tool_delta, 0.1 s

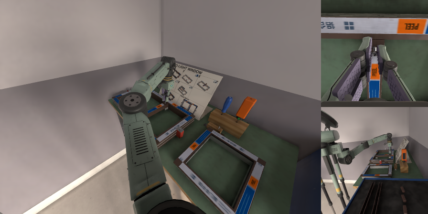R 39 420 642, -2 100 2, 65 2 -76, 8. Base. Camera 506, 0 61 79, 100 0 0

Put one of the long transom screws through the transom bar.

R500500513500500500492 B500500500
